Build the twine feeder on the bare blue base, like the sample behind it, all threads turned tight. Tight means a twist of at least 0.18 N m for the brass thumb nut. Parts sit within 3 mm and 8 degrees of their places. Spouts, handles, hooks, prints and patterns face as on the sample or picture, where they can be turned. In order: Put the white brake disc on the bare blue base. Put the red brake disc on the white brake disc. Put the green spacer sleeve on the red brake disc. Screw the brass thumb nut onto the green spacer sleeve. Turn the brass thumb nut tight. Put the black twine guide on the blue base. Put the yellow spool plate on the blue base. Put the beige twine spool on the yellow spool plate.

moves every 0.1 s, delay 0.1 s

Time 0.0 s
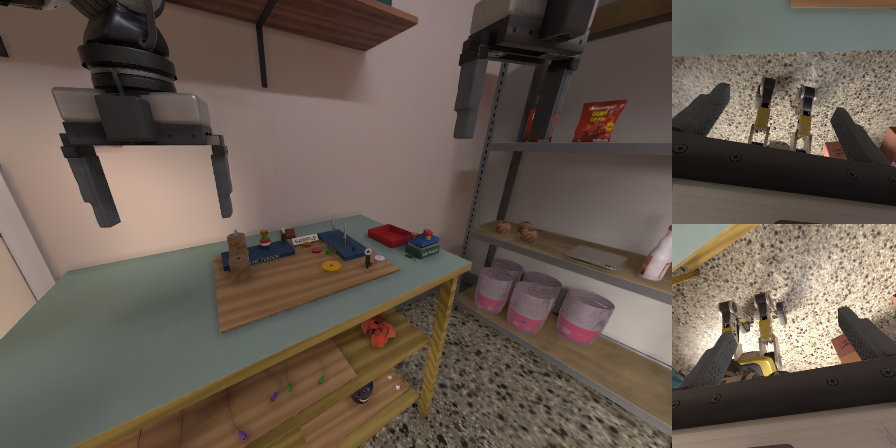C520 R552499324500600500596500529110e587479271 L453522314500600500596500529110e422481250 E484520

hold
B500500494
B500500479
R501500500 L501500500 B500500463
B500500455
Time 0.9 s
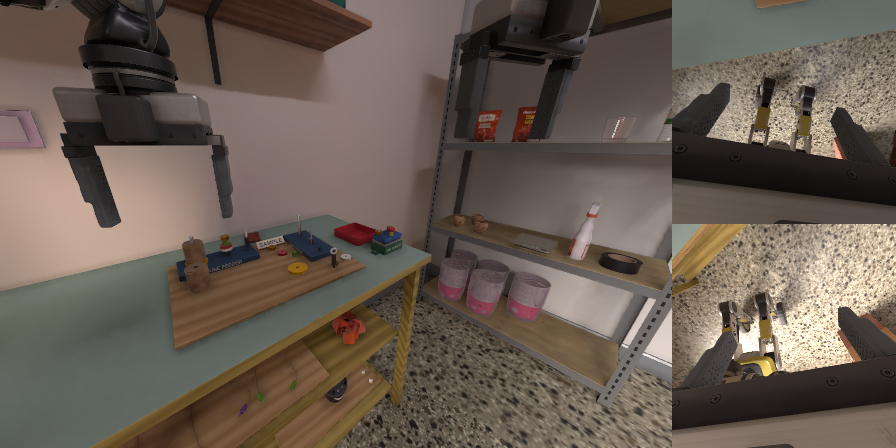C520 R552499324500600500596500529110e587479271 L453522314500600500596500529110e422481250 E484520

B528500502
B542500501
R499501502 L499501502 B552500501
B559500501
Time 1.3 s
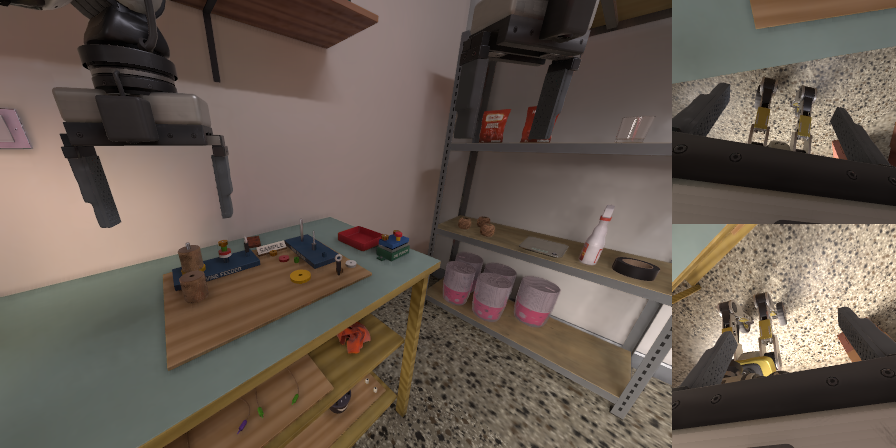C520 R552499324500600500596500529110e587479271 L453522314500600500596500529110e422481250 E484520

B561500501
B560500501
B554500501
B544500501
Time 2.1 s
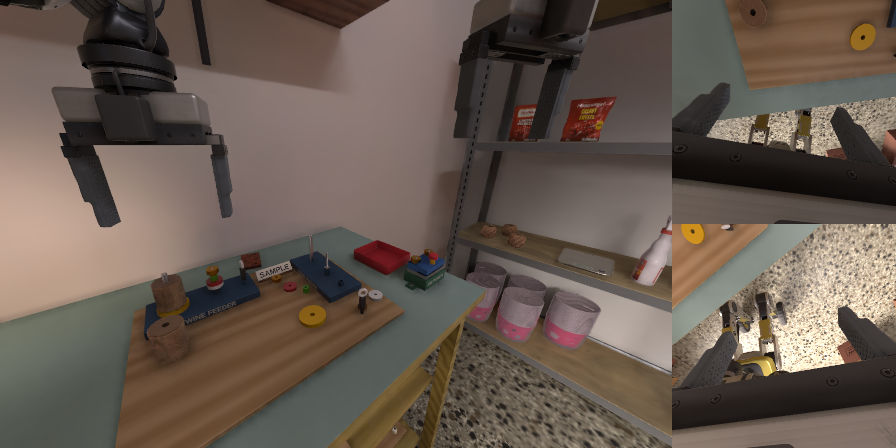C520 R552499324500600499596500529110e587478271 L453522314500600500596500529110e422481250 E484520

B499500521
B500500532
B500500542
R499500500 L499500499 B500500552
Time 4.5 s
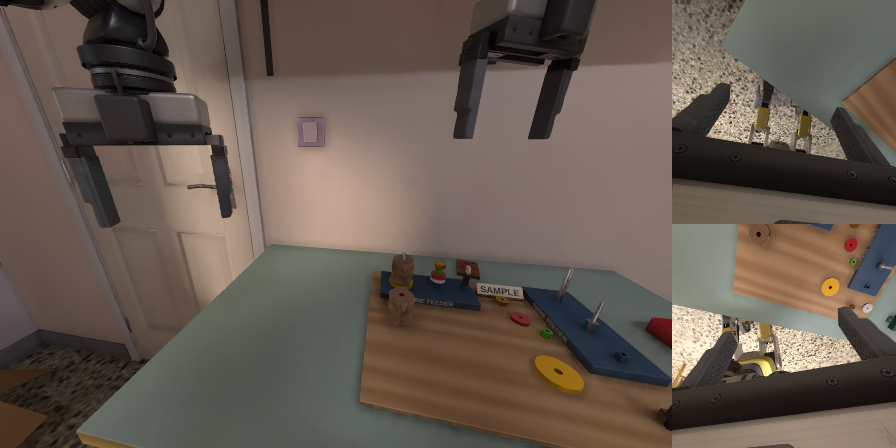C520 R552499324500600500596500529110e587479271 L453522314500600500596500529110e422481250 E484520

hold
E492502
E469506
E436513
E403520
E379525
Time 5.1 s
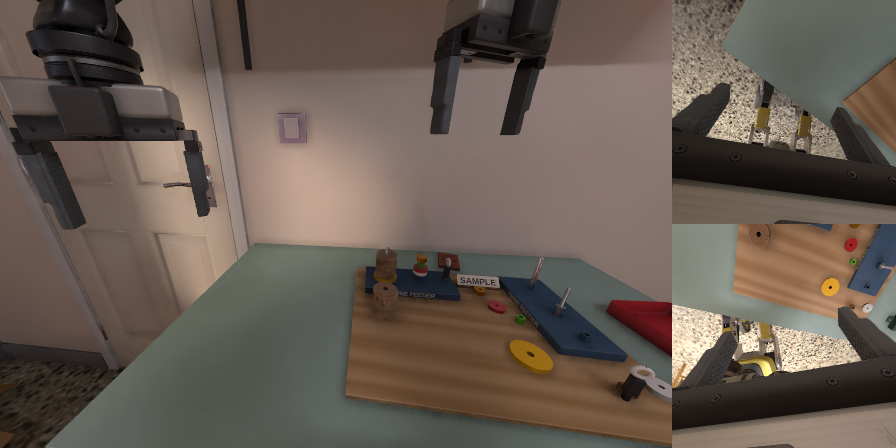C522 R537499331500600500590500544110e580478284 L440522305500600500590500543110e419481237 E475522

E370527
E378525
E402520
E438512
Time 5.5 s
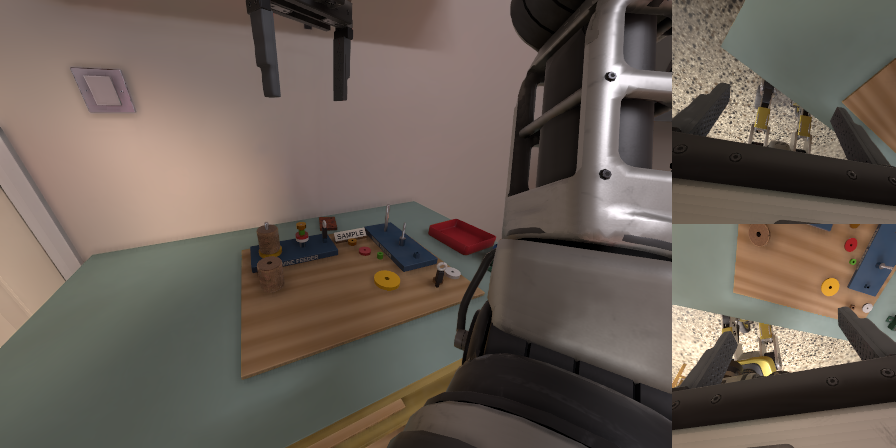C527 R486496335500600500560500580110e546476313 L411519269500600500561500580110e424478199 E448527

hold
hold
hold
hold
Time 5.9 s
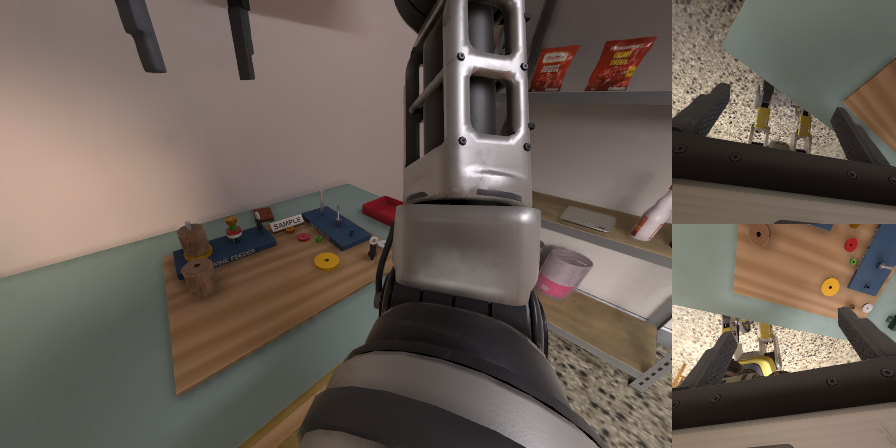C530 R463496330500600500542500591110e526475321 L405518249500600500542500591110e432478183 E435530

hold
hold
R508508505500503500460e509507510
R517517510500507500460e520514517
R527525516500510500460
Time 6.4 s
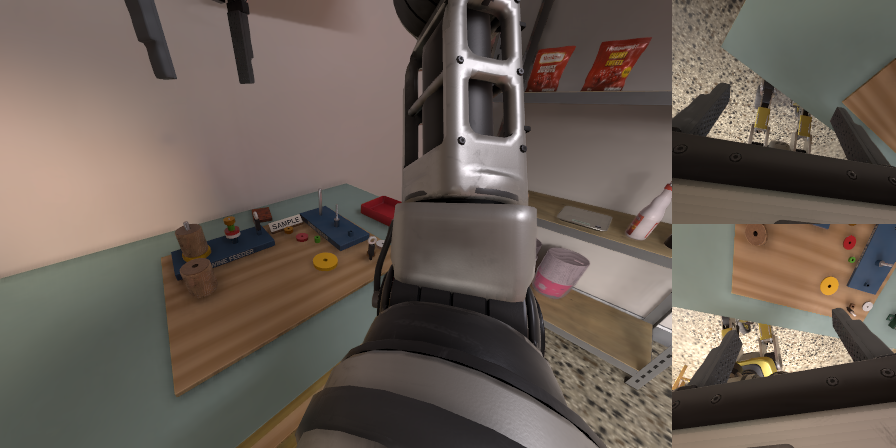C530 R467499332500600500546500589070e530478324 L405519248500600500542500591110e432478183 E435530

R533530519500513500480
R536534521500514500500e540524514
R537535522500514500500e540526511
R537535521500514500500e539524505
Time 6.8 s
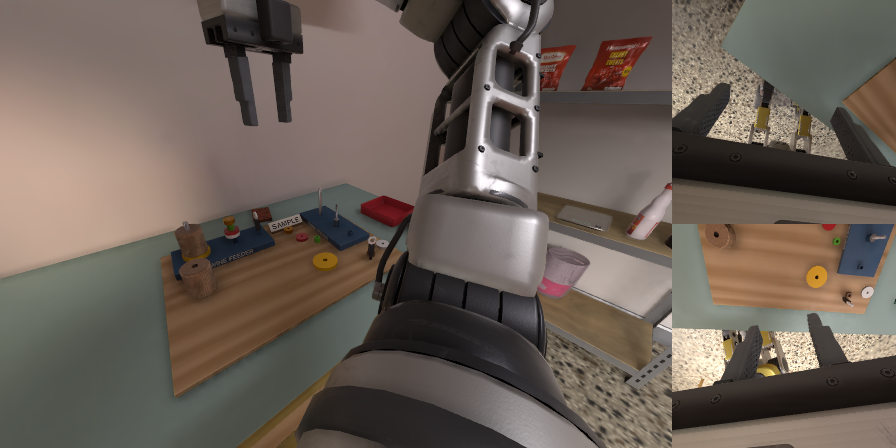C530 R481513340500600500563500578050e547488331 L405518248500600500542500591110e432478183 E435530

R537535521500514500500e538519496
R537535521500514499500e536513488
R537534521500515499500e533514488
R538535521500515499500e531520491
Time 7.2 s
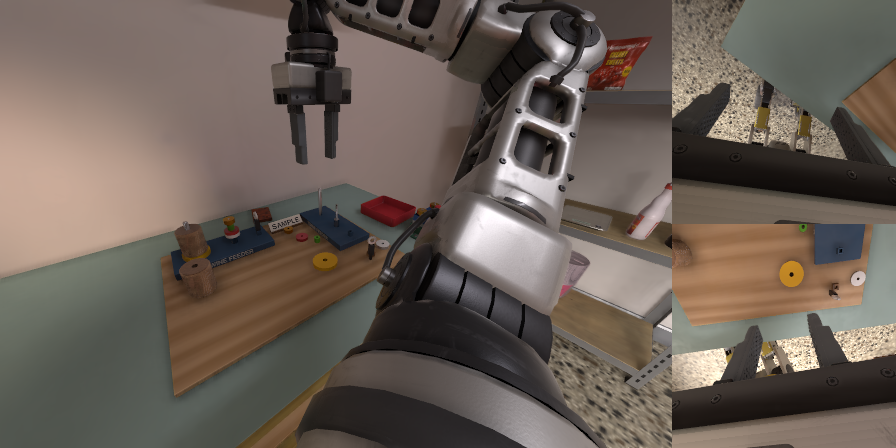C530 R497528350500600500578500563050e562496328 L405519248500600500542500591110e432478183 E435530

R538535521500515500500e529523492
R537535522500514500500e527520489
R538535522500514499500
R538535522500515499500
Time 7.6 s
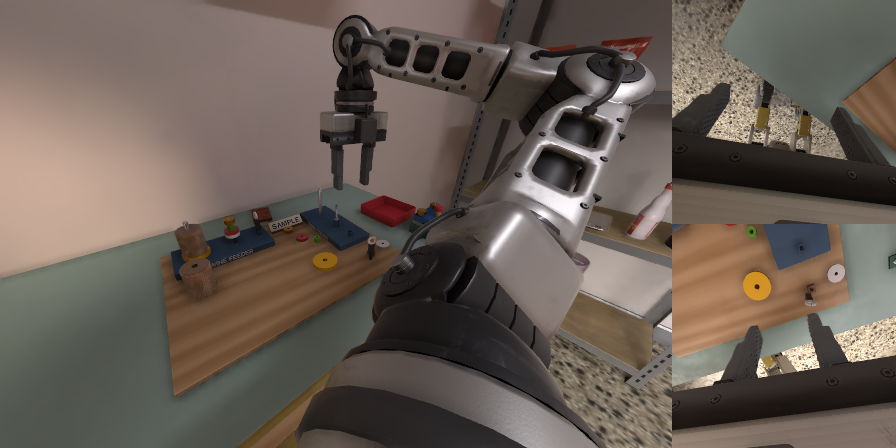C530 R511541358499600500588501547050e572503325 L405518248500600500542500591110e432478183 E435530

R537535521500515499500
R536536520501515499500
R534539519501514499500e512510490
R524544513500513500500e509513496
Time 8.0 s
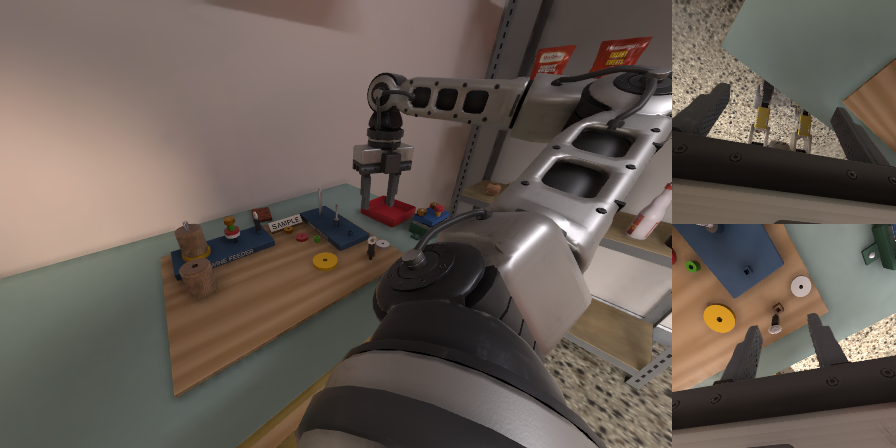C530 R528559368500600500597500524050e580508318 L405518248500600500542500591110e432478183 E435530

R513546507500511500500e504509500
R505539503500508499500
R501527501500505499500
R500514500
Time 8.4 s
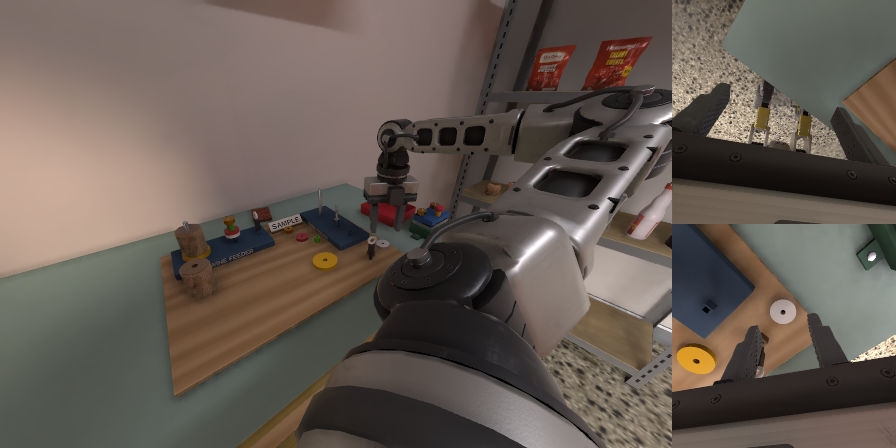C530 R532575370500600500599500512050e581511319 L405518248500600500542500591110e432478183 E435530

R500505499501501500500
hold
hold
R499509502
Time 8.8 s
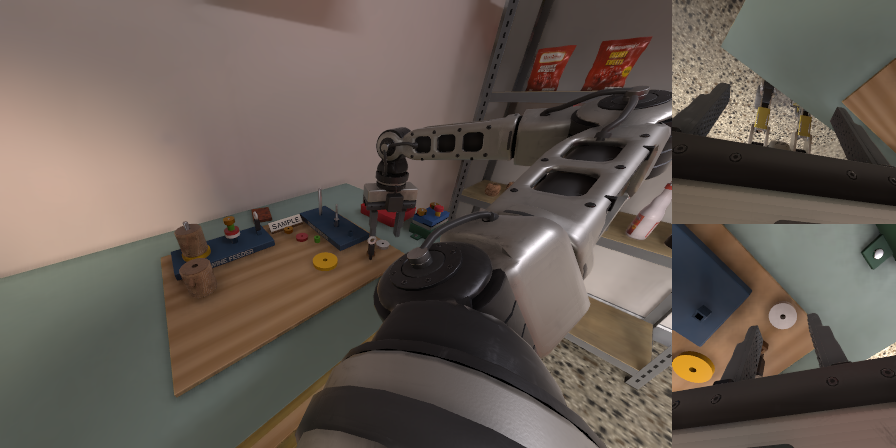C530 R532577370500600500599500511050e582511319 L405518248500600500542500591110e432478183 E435530

R499518502
R500520502499500500500
R500515501
R500508500
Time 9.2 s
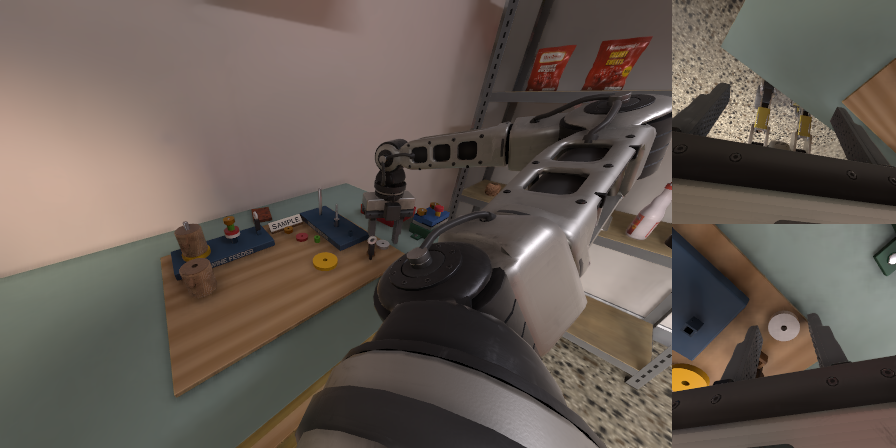C530 R532583370500600500599500511050e581512320 L405518248500600500542500591110e432478183 E435530

hold
hold
R500499500500500500471
hold
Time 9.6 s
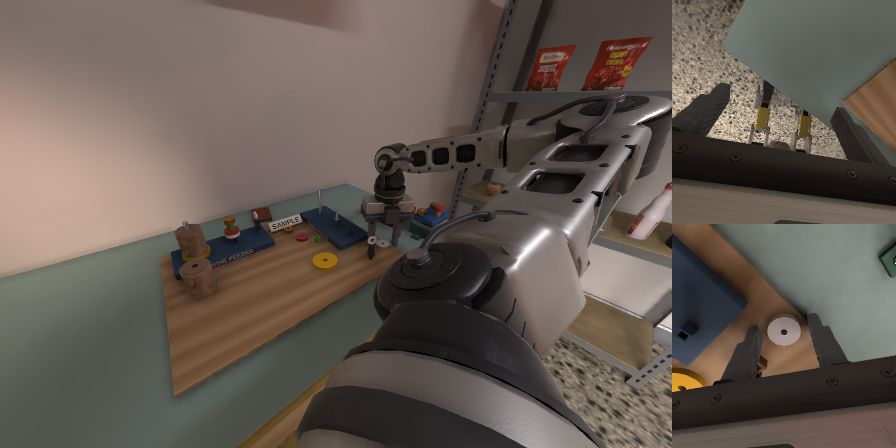C530 R531585370500600500599500511038e581512321 L405518248500600500542500591110e432478183 E435530

R500500500
hold
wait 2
R500494500500503500500
R500486501500508500500
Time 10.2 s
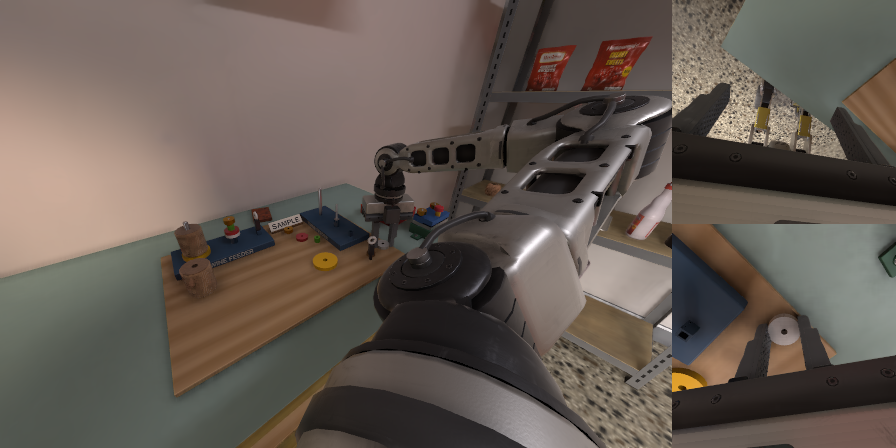C530 R531584370500600500600500509030e581512320 L405518248500600500542500591110e432478183 E435530

R498479502500513500500
R494477503500516500500
R488479507500517500500
R482482512500517500500
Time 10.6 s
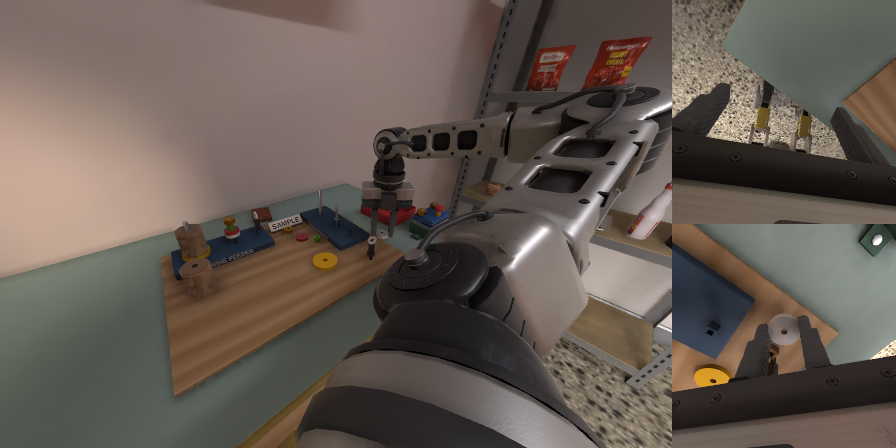C530 R530576371500600500600500490030e580510320 L405518248500600500542500591110e432478183 E435530

R478484513500518500500
R477485514500518500500
R477485514500518500500
R477486514500518501500
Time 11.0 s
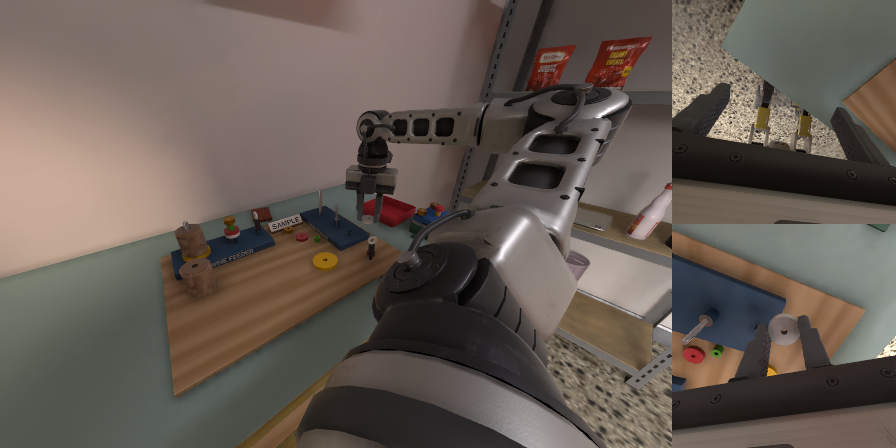C530 R519568378500600499592499461030e572511329 L405518248500600500542500591110e432478183 E435530

R477486514500518501500
R477485515500518500500e482511520
R476485515501518499500
R477486514501518500500
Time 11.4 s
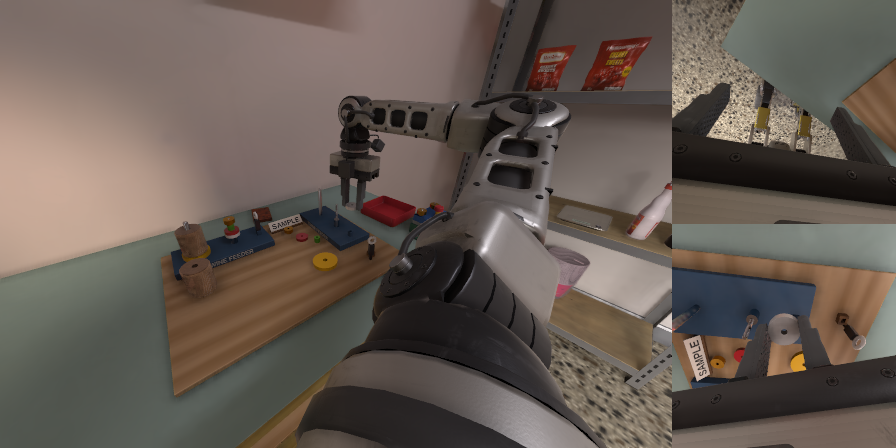C530 R509561384500600500579500438030e564515338 L405518248500600500542500591110e432478183 E435530

R479489513500517500500e479506515
R482494511500516500500e481499511
R489504507500513500500e490498505
R495511503501509501500
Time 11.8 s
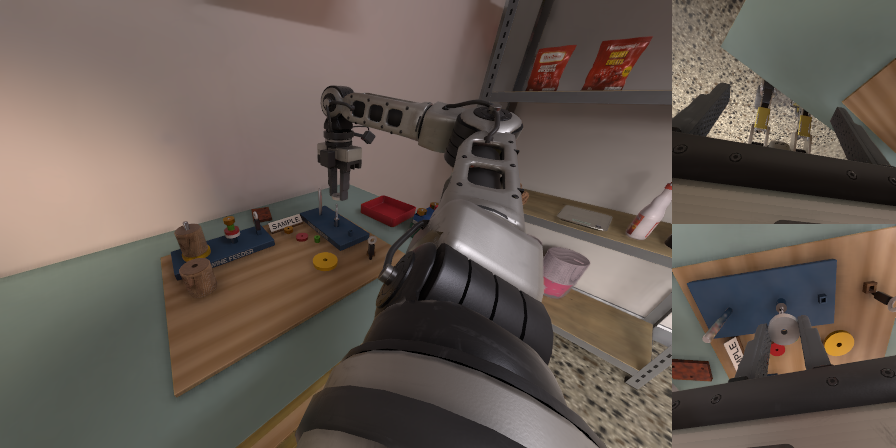C530 R502559388500600499562499422030e557516343 L405519248500600500542500591110e432478183 E435530

R499509500
R500503500500501500500
R500500500
hold
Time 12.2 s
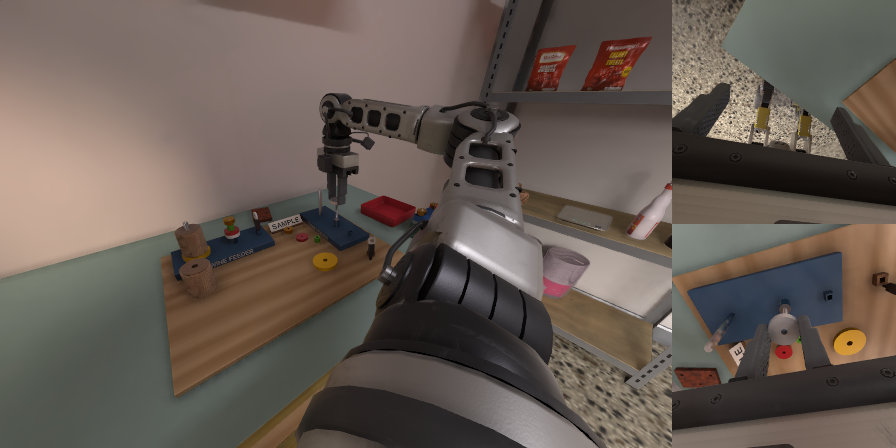C530 R502562388500600500559500419030e557516343 L405519248500600500542500591110e432478183 E435530

hold
R501501499
R501503499
R500504499
R500505500
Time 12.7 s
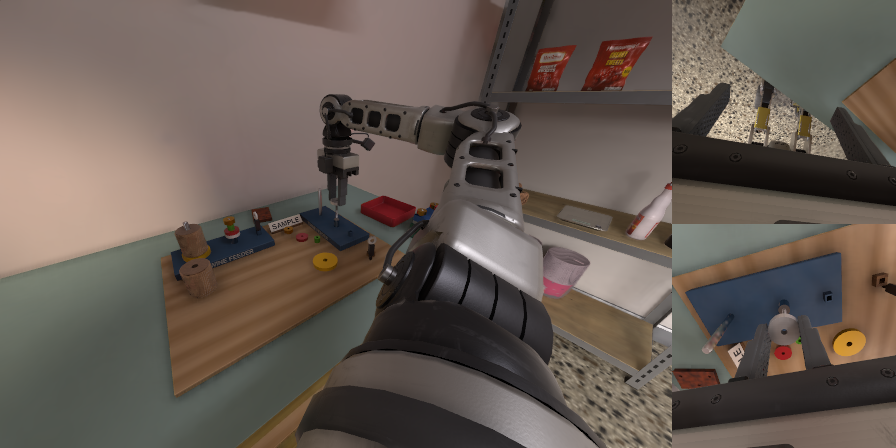C530 R502563388500600500559500419030e557516343 L405519248500600500542500591110e432478183 E435530

R500505500
R500504500
R500503500
R500501500
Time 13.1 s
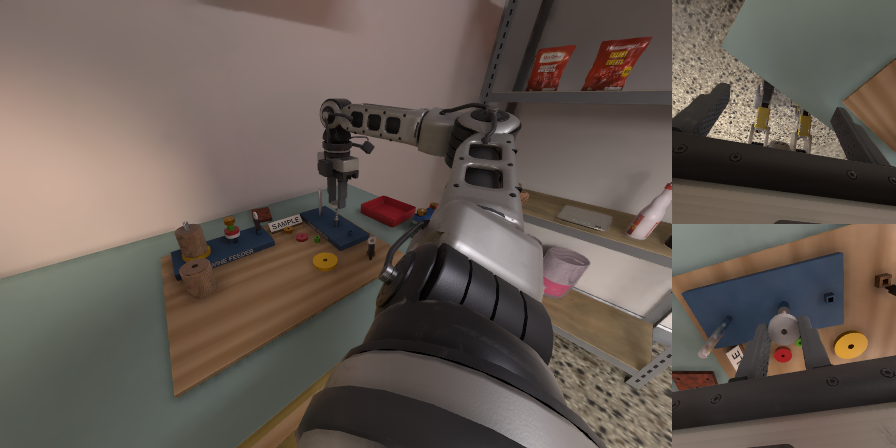C530 R502565388500600500559500419030e557517343 L405519248500600500542500591110e432478183 E435530

hold
hold
R500508500
R500516500
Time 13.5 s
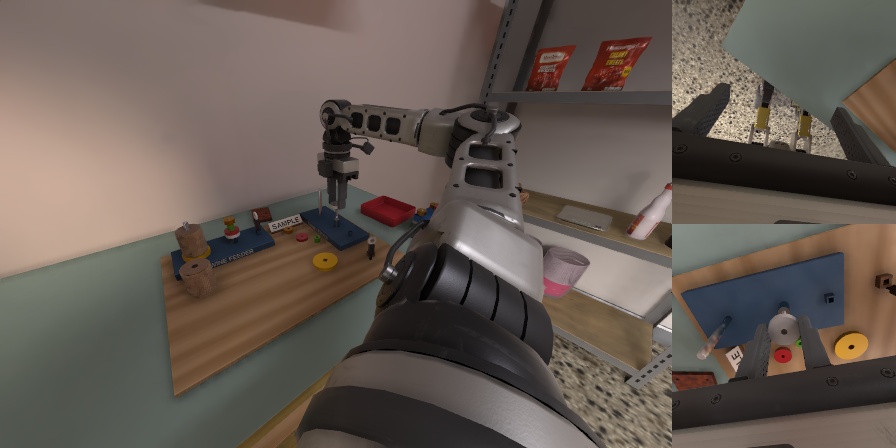C530 R502566388500600500559500419030e557517343 L405519248500600500542500591110e432478183 E435530

R500520500
R500519500
R500514500
R500509500
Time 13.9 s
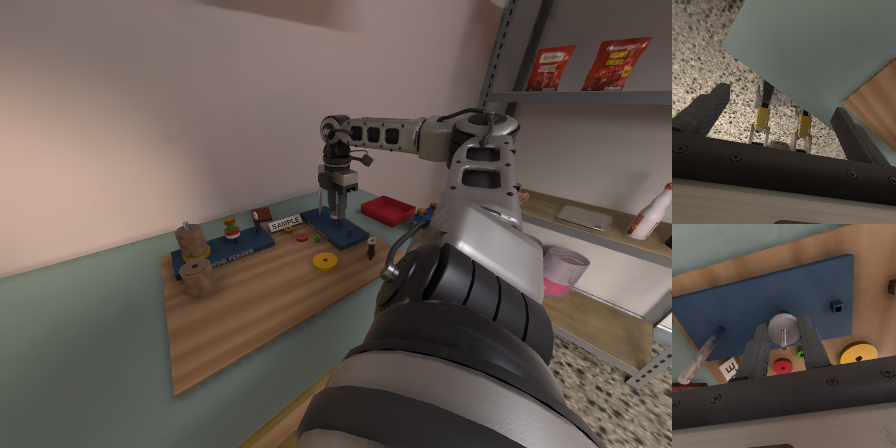C530 R502574388500600500559500419030e558518343 L405519248500600500542500591110e432478183 E435530

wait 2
R500500500
hold
R500500500500500500512
hold
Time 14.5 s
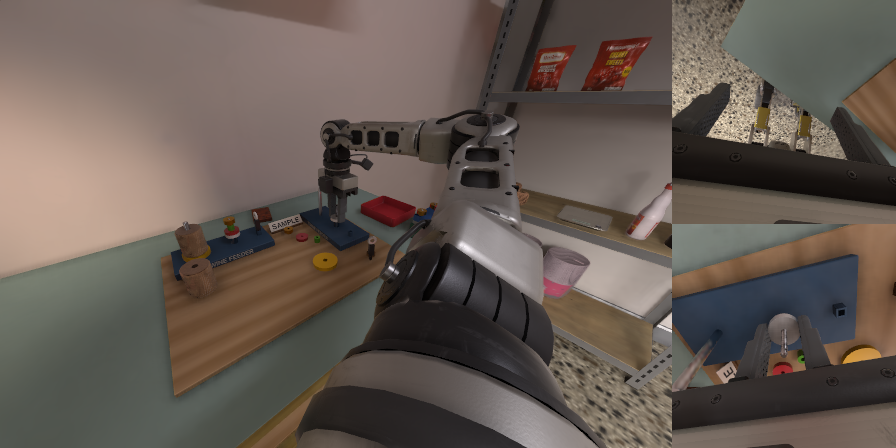C530 R502575388500600500559500419030e558518343 L405519248500600500542500591110e432478183 E435530

hold
hold
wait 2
R498491499500503500507
R494484497500507500500
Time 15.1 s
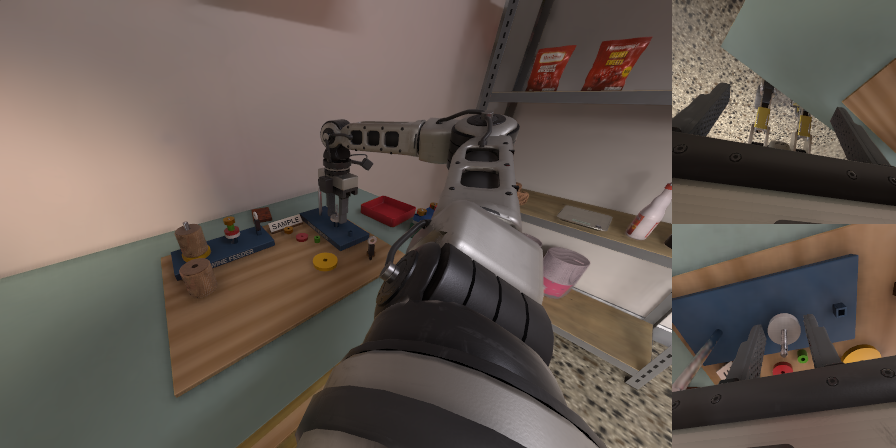C530 R502575388500600500559500419042e558518343 L405519248500600500542500591110e432478183 E435530

R481488492500511500500
R468498487500513500500
R465503486500513500500
R470503488500511500500e482497507
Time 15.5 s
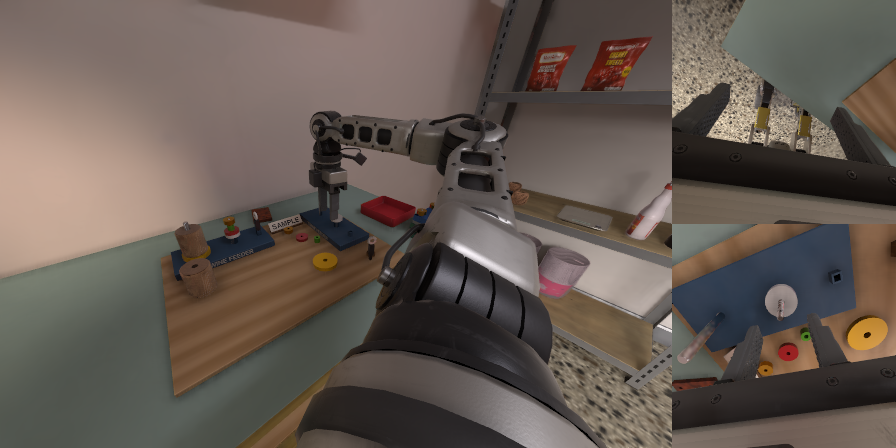C530 R492571384500600500545500411049e552524347 L405519248500600500542500591110e432478183 E435530

R472502489500510500500e481476502
R473505489500510500500
R478512491500509501500
R487516495500507501500
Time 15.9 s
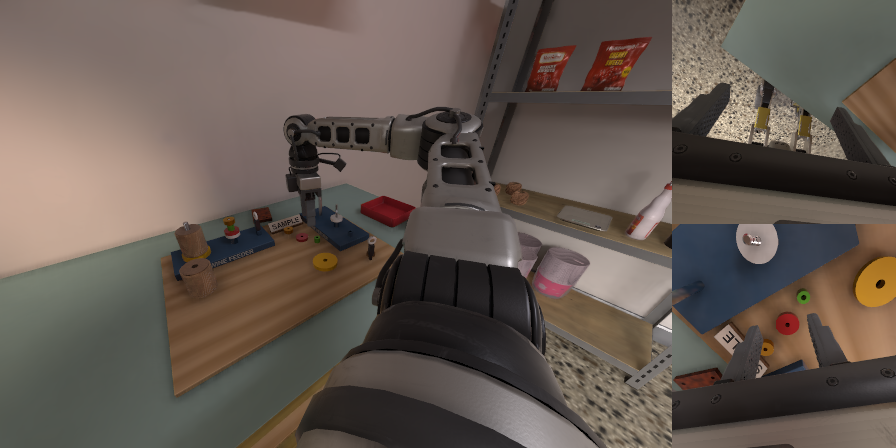C530 R482572380501600500532500405049e546517348 L405519248500600500542500591110e432478183 E435530

R495517498500506501500
R499513500
hold
R500501500
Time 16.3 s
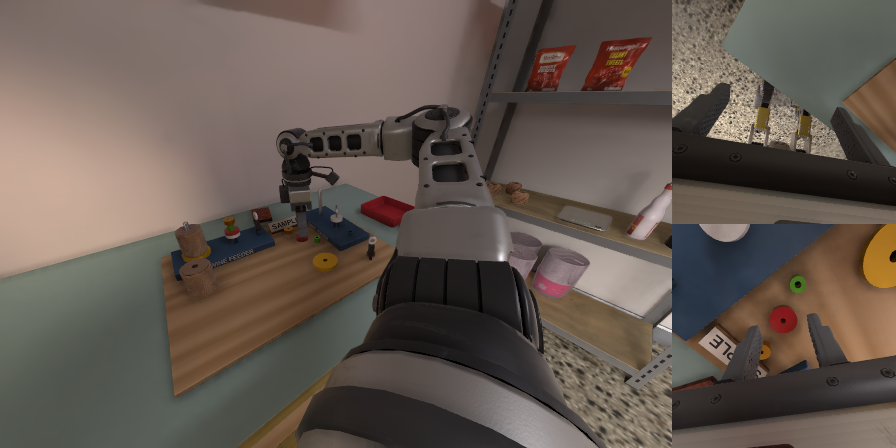C530 R478579378500600500524500403049e544516348 L405519248500600500542500591110e432478183 E435530

hold
hold
R500505500
R500511500
R500514500
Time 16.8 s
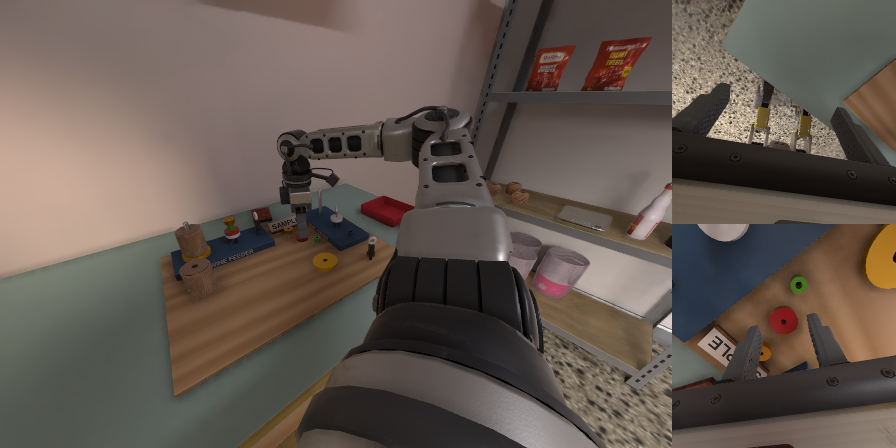C530 R478580378500600500524500403049e544517348 L405519248500600500542500591110e432478183 E435530

R500512501
R500507500
R500503500
hold
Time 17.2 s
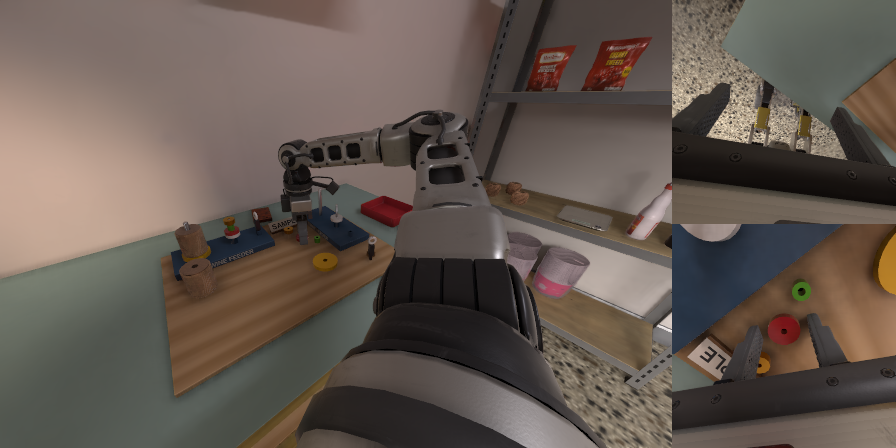C530 R478585378500600500524500403049e543518349 L405519248500600500542500591110e432478183 E435530

R500500500500500500471
hold
hold
hold
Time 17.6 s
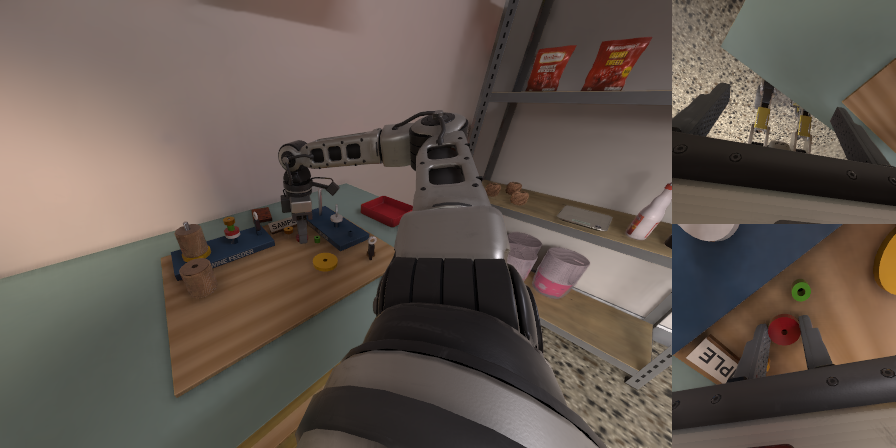C530 R478585378500600500524500403032e543518349 L405519248500600500542500591110e432478183 E435530

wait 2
R500487500500497500500
R502474501500494500500
R510463504500490500500
R520460509500487500500
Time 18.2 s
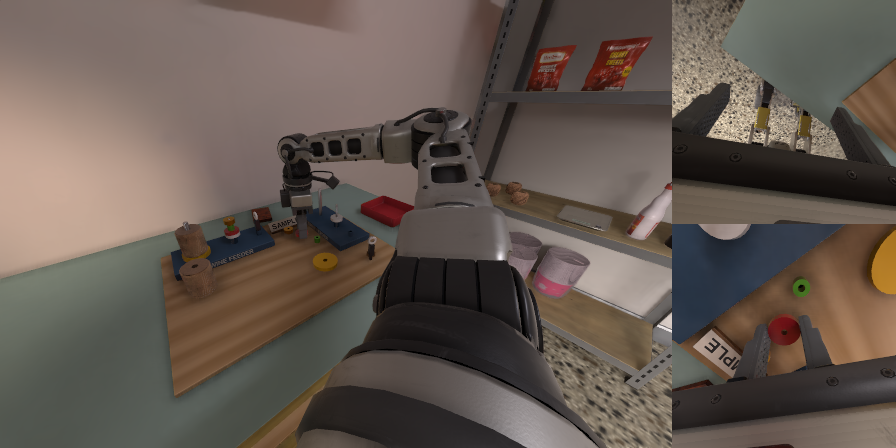C530 R479577379500600500530500405032e545517348 L405519248500600500542500591110e432478183 E435530

R531463513500486500500
R539470515500486499500e520505493
R541476516500487499500e518496491
R539479515500489499500
